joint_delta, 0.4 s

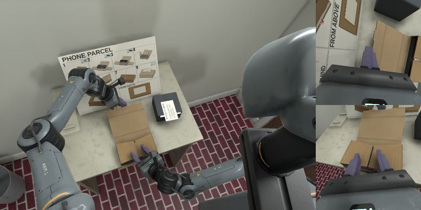R joints 47 6 -125 92 45 -51 -124, 353 164 848, 67 55 -50, 64 -77 0, 46. L joints 56 38 -69 57 -64 7 -149, 578 245 858, 8 -49 -87, -94 -33 10, 0. Torso joints 500. Base. Camera 95 154 1826, 45 -7 -89, 0 -100 8

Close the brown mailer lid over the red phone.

R496500501494493500505501 L600467399420379666553500 T501 B500500500
